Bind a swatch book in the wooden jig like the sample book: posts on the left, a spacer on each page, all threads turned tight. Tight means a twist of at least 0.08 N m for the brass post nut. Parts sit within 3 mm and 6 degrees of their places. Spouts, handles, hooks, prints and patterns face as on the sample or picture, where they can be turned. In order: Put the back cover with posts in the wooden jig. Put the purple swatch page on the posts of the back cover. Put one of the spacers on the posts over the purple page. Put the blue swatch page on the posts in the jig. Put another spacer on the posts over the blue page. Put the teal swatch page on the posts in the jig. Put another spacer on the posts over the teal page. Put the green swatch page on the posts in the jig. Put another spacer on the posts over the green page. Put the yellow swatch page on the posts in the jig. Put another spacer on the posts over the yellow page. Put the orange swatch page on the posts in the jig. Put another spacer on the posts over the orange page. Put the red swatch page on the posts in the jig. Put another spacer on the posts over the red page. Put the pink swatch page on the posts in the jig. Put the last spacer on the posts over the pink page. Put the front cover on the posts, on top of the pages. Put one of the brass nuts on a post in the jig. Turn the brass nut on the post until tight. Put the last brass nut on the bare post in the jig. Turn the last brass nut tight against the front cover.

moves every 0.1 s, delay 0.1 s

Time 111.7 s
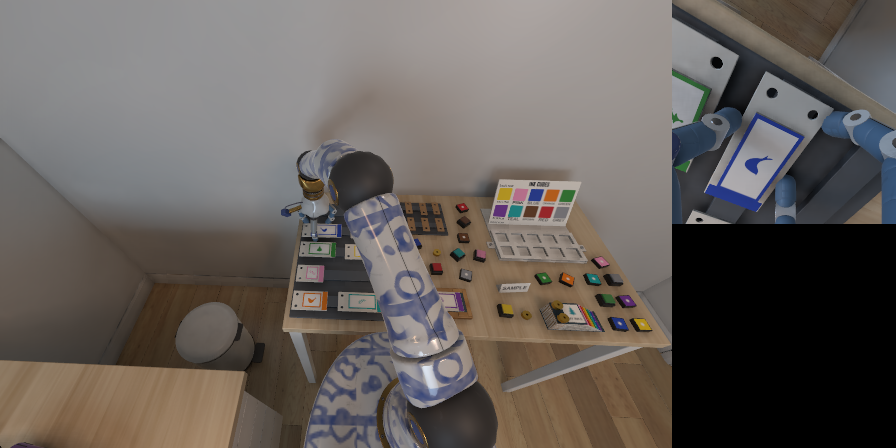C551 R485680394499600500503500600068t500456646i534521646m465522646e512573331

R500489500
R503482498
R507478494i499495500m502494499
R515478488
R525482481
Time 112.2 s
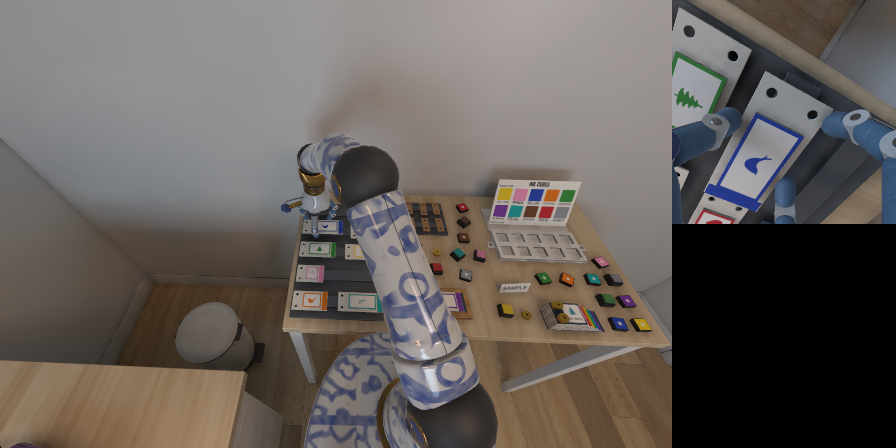C551 R487671393499600500503500600068t500455647i534521646m465521646e515565327

R535487474
R540492470
R542494469499501499500
R542494468
R542494467
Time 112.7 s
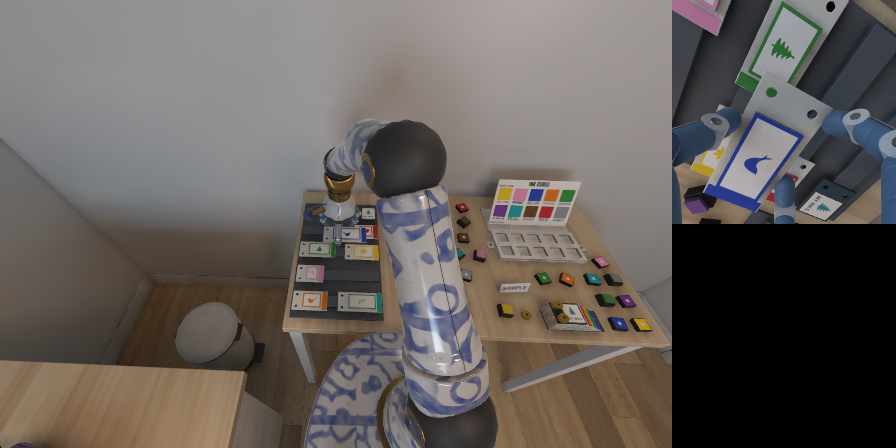C551 R508666378500600500504500600068t500455647i535521646m465521646e526549316

R542494468
R542495468499501500500
R542495468
R541494468
R542494468
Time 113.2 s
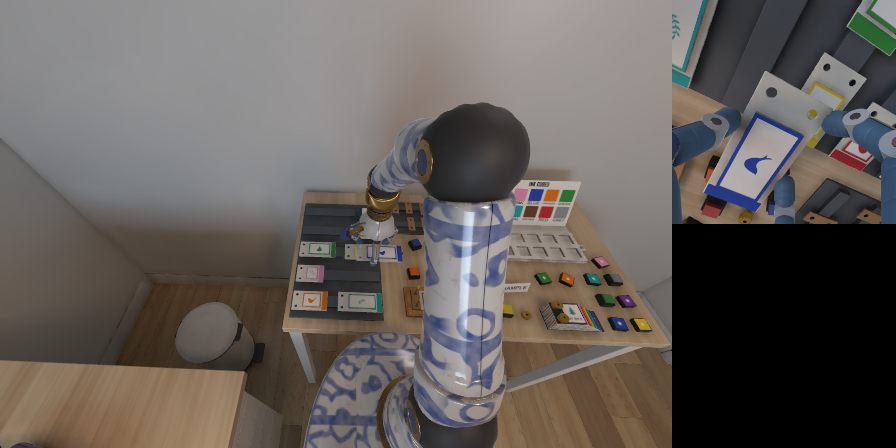C551 R531663360499600500505500600068t500455647i535521646m465521646e537539303

R542495468
R542497468
R541498469
R539499471
R532502476499501499500
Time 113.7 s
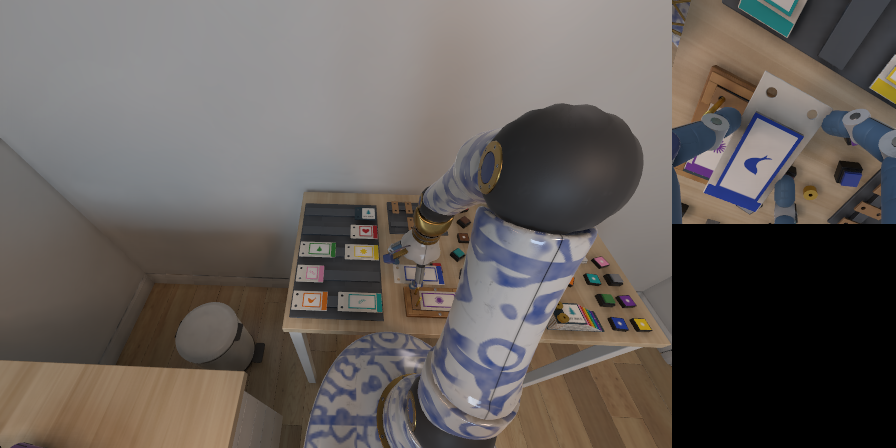C551 R555661343499600500505500600068t500455647i535521646m465521646e545534292

R524505482
R515508489
R507511495
R502509499
hold
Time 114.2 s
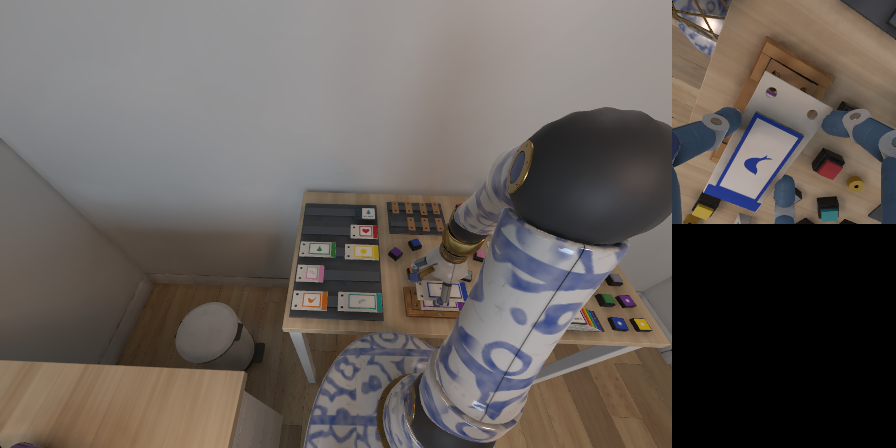C551 R564665336500600500505500600068t500455647i535521646m465521646e548535293

hold
R500500500
R500502501
R500503501
R500504501
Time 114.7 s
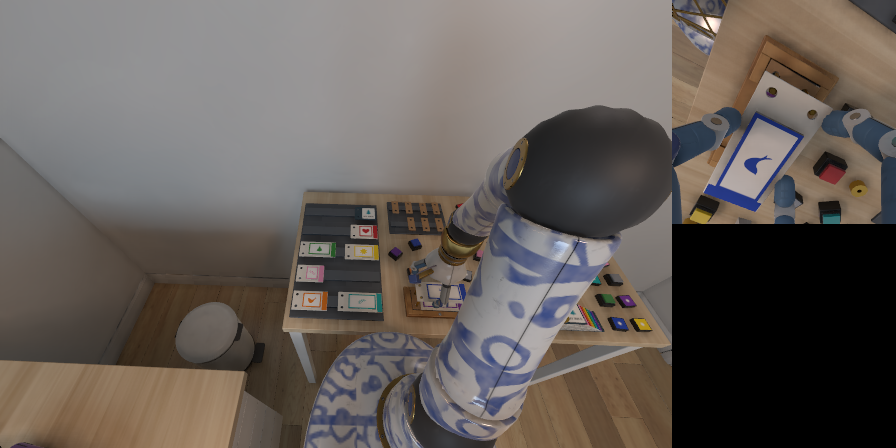C551 R564666336500600500505500600068t500455647i535521646m465521646e549535294

R500505500
R500507500
R500510500
R500514500
R500517500
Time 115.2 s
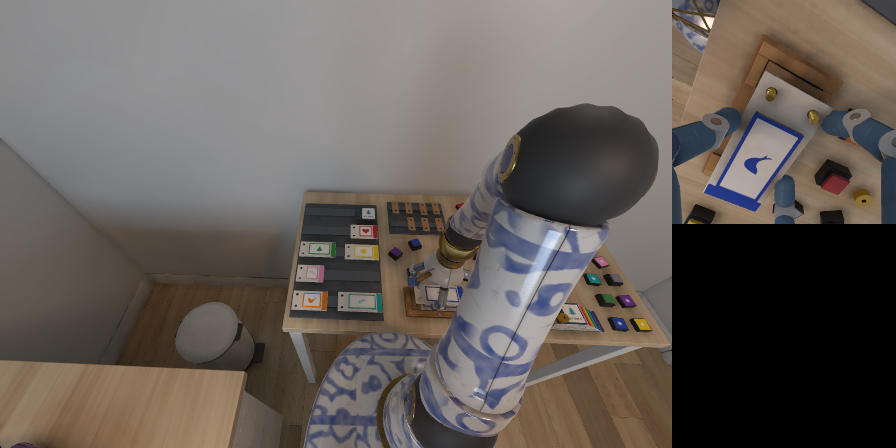C551 R564671336500600500506500600068t500455647i535521646m465521646e550537299

R499516500500499500500
R500511500
R500505500
hold
R500500500
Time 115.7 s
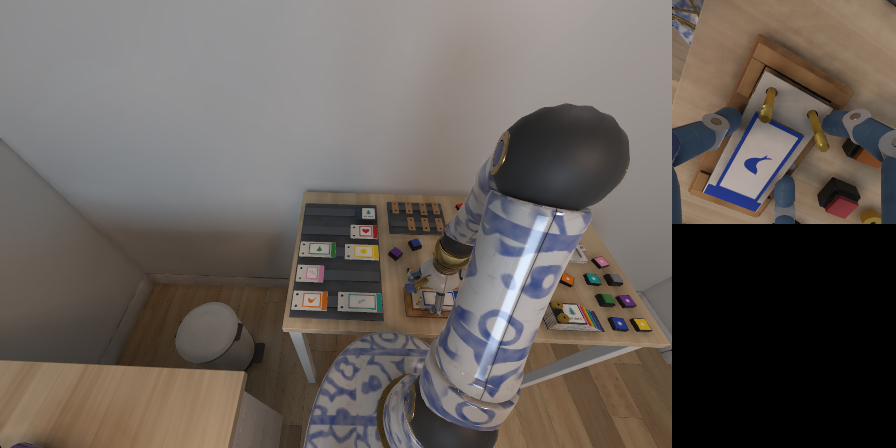C551 R564677336500600500505500600068t500455647i535521646m465521646e551540304

hold
Rt500506500i500496500m501496500
Rt500502500i500499500m500499500
Rt500499500i500501500m499500500
Ri501501500m499501500
Rt500498500i502501500m498501500
Rt500498500i503501500m498501500
Rt500497500i503501500m497501500
Rt500499500i505502500m496502500
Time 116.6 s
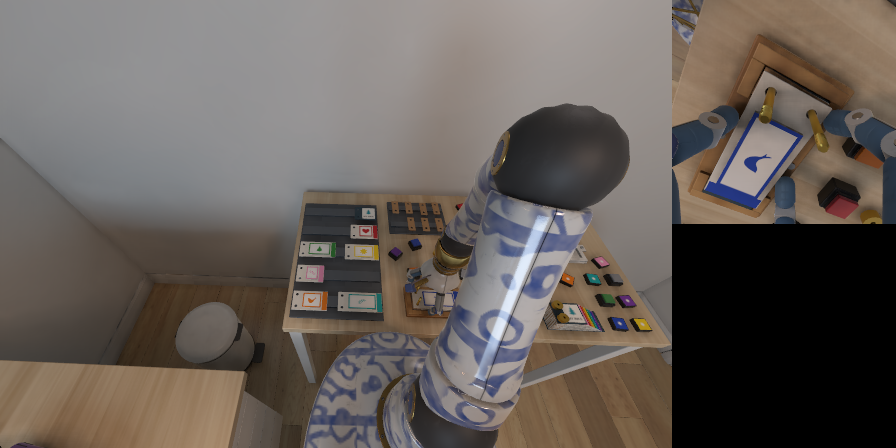C551 R564677336500600500505500600074t500452647i537522646m463523646e551540304

hold
Rt500501500
R500499500
R500493500m499500500
R500485500
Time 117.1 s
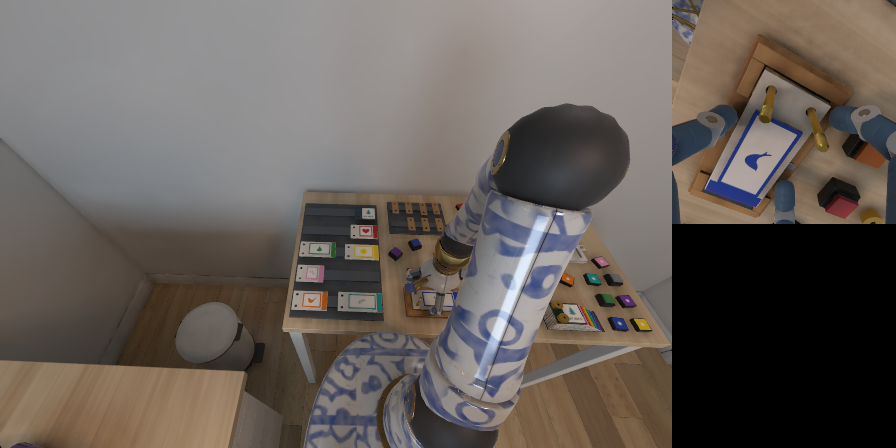C551 R564676336500600500505500600079t500452647i541524646m459524646e551539302

R500476499
R500469500
R500470501
R499477504500500501500
R499486515500498502500
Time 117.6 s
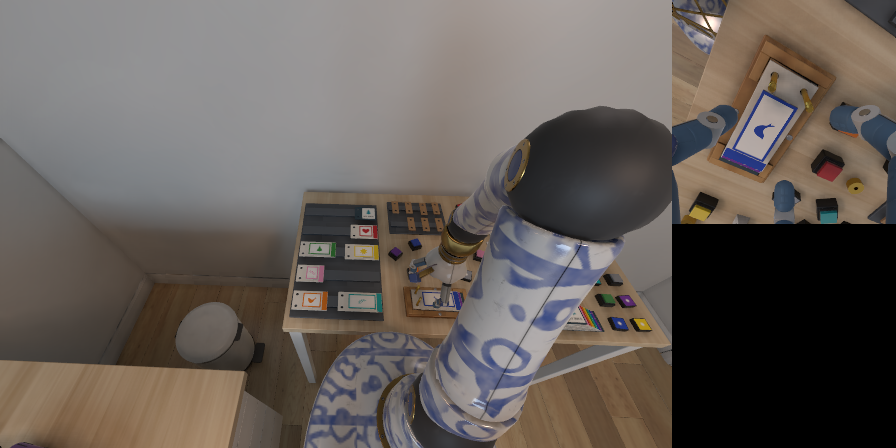C551 R564662337500600500505500600080t500452647i541524646m459524646e548533290

R499494526500494503500
R498500537501490504500
R497504546502488505500
R496506550503487507500
R497506551503486507500
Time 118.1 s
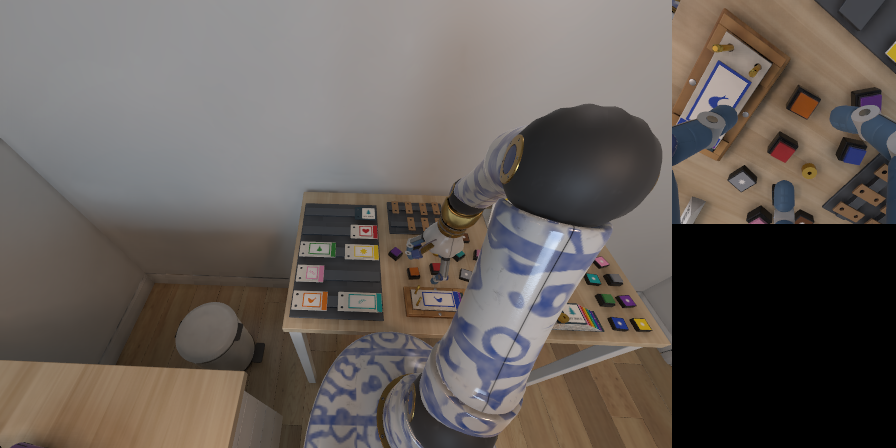C551 R562660355493600501489498599080t500452647i541524646m459524646e552540303

R497506552503486507500
R496507552503486507500
R496507552503486506500
R496507551503487506500
R497509545503489506500
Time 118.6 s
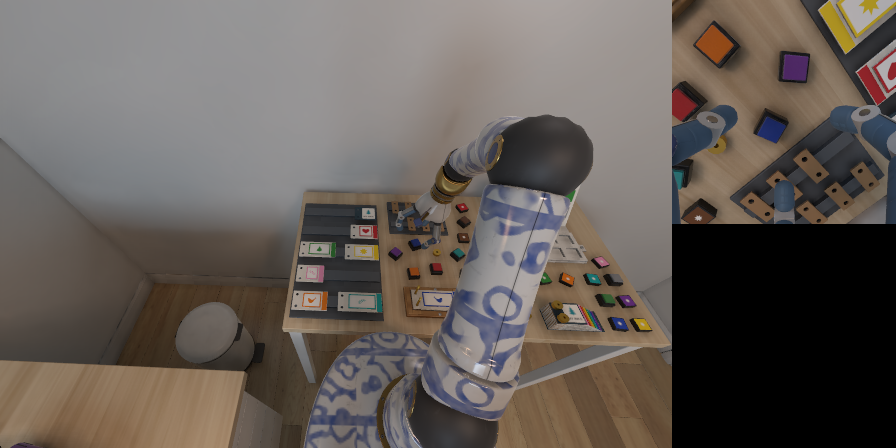C551 R559664384479598500463492593080t500452647i541524646m459524646e560555321

R498510538503492504500
R498510526502496502500
R498510514
R500506506
R500502501501500500500
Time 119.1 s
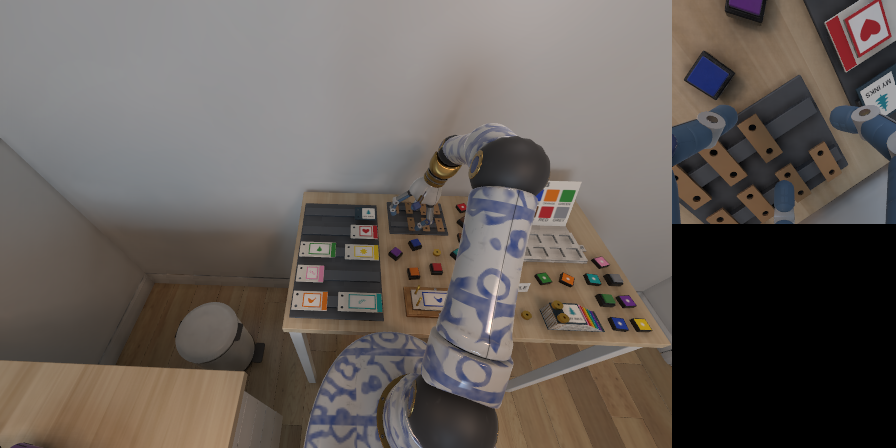C551 R558669399474597500455488588080t500452647i541524646m459524646e563566330

hold
R500500500
R501501500t500503500i498498500m502498500
R501507500t500505500i496497500m504497500
R501514501t500501500i499500500m500499500
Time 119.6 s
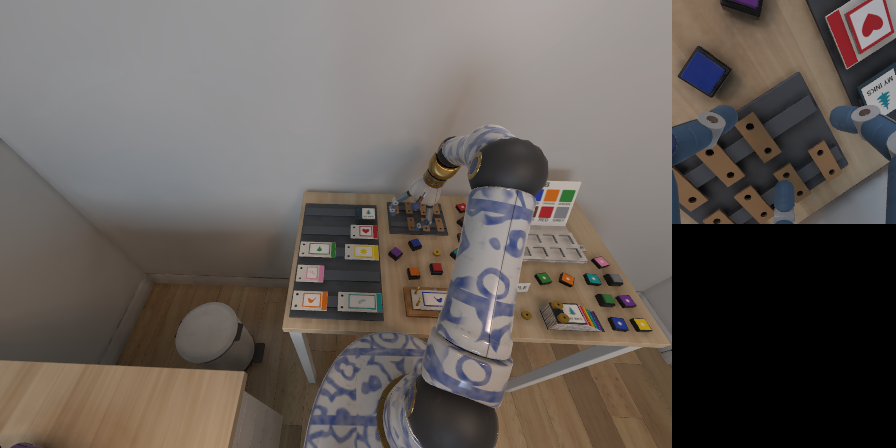C551 R558670399474597501455487588077t500453647i540523646m460523646e563567330

R501516501t500504499i495497499m505497499
R500515500t500502500i498499500m502499500
R500512500t500504500i496498500m504498500
R500508500t500501500i500500501m500500501
R500504500
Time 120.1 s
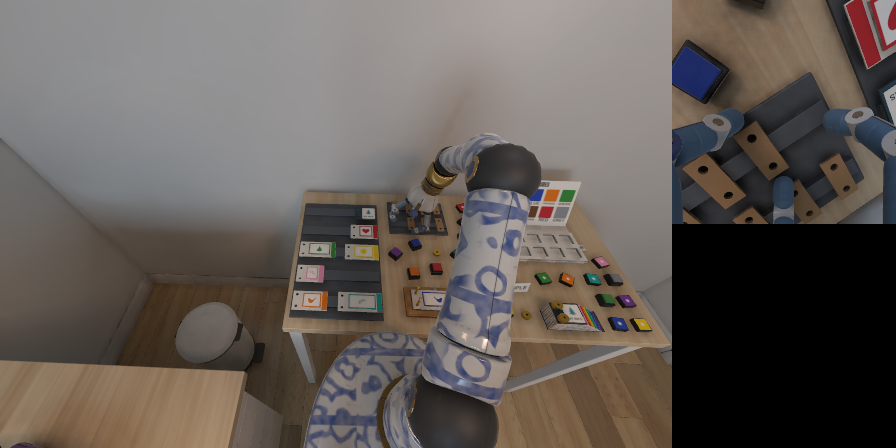C551 R558677399474597501455487588067t500458647i536521646m464521646e564571332

Rt500499500
Rm499501500
hold
Rm498501500
hold
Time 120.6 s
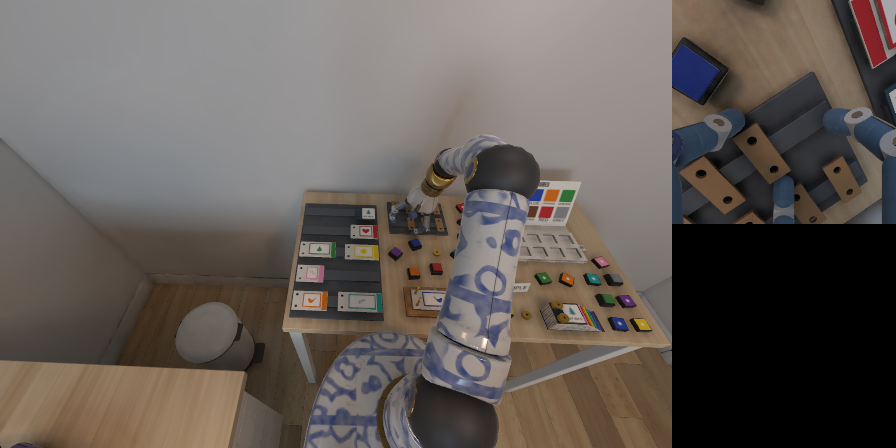C551 R558678399474597501455487588068t500457647i537521647m464521646e564571332

R500501500t500504500i496498500m503499501
Rt500505500i495497500m504498501
Rt500505500m504498500
R500502499500500500500t500505500i495497500m504497500
Rt500502499i497498499m503498499
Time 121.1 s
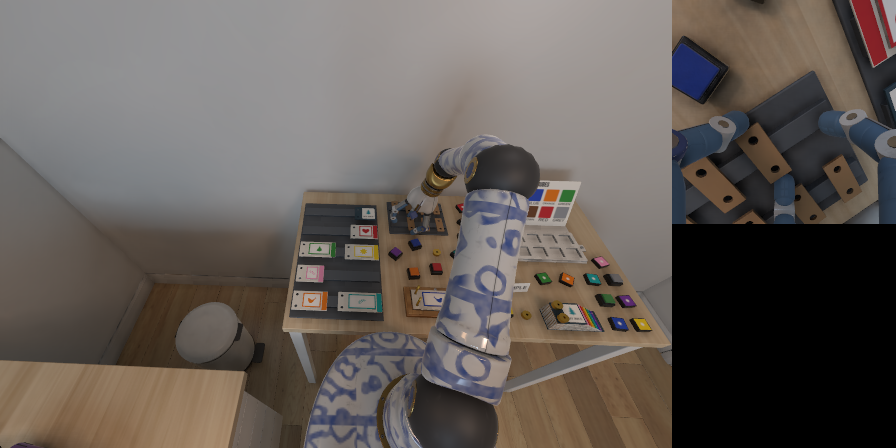C551 R559678399474597501455487588061t500462647i532519647m466520647e564571332

Rt500504499i495497498m506495499
hold
Rt500505499i496498499m506494499
hold
R499499500
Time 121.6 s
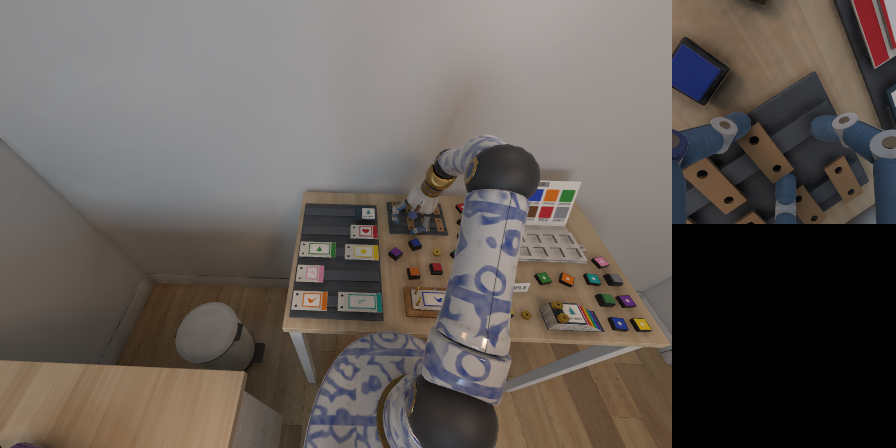C551 R559678399474597501455487588054t500463646i526515645m468520646e564571332

R499492500e495495499
R500484499
R500477495
R499474487m504494498
R497477473
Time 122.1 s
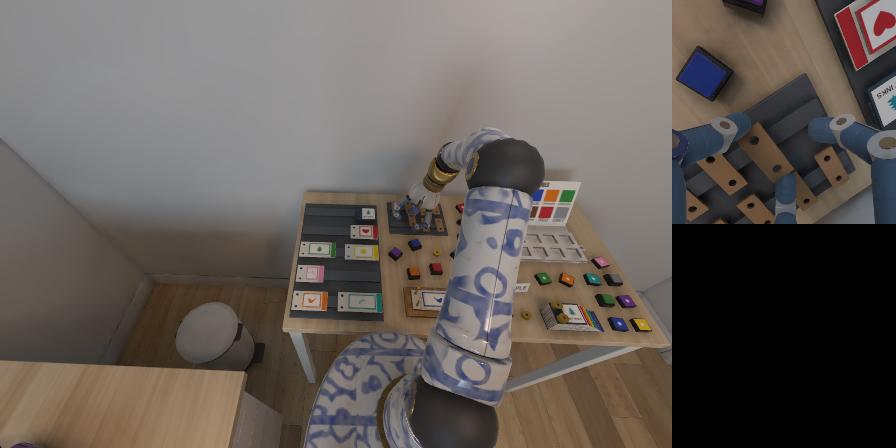C551 R558669396474597501455487588054t500463646i526515645m468520646e562564328

R495482460500501500500
R495486451
R494489447m503493499
R494491445499500501500
R494492444499501501500
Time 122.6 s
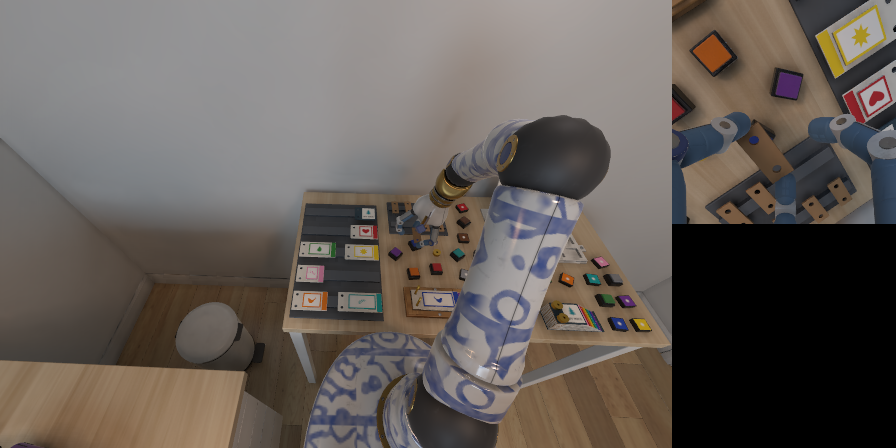C551 R555662370474597503456486589054t500463646i526515645m468520646e560545310

R494493444
R494495445
R494497447498500500500
R494500452
R495503462
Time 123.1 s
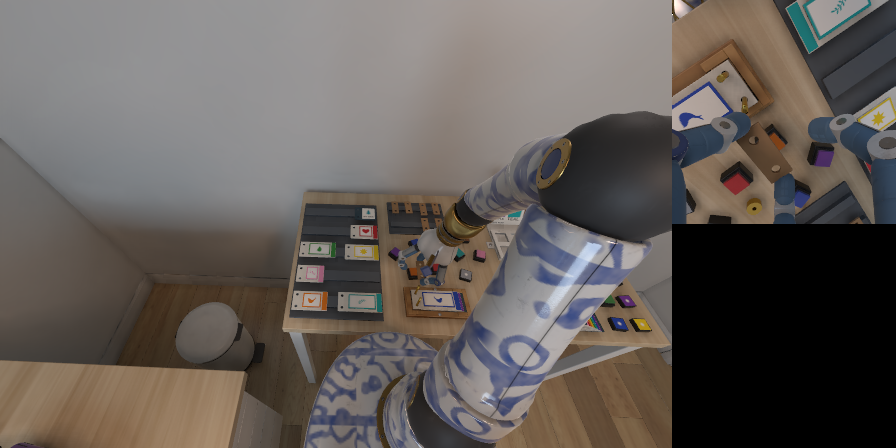C551 R552660341475597502457486589054t500463646i526515645m467520646e555535291

R497507473
R499510486
R500511495
hold
R500501500500501500500
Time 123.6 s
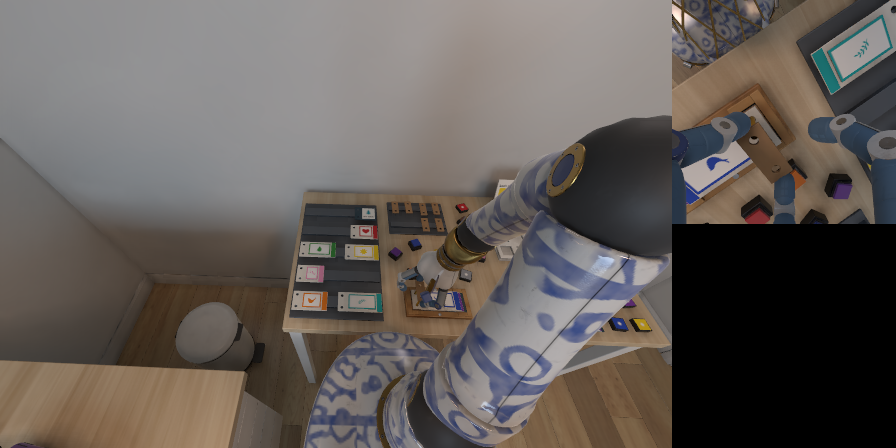C551 R552664333474597501457487589054t500463646i526515645m467520646e555535290

hold
hold
R500502501500499500500
R499504501
R499504501
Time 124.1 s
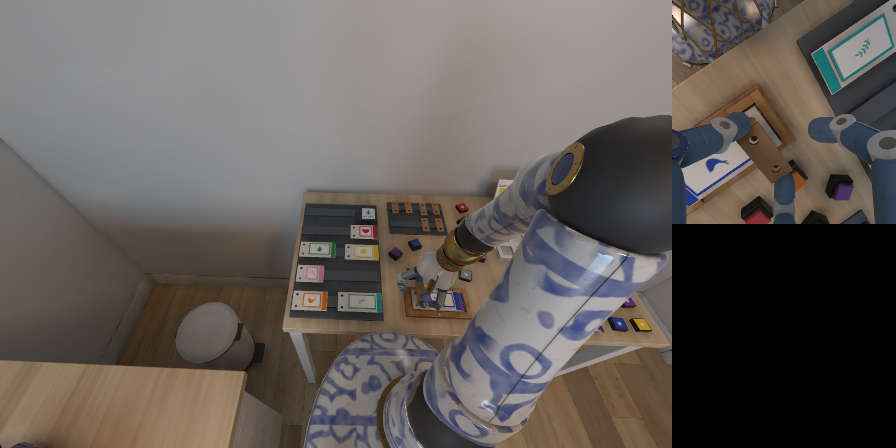C551 R551665333474597502457487589054t500463646i526515645m467520646e556535291

R500505500
R501508500
R500511500
R500515500
R500517499500499500500
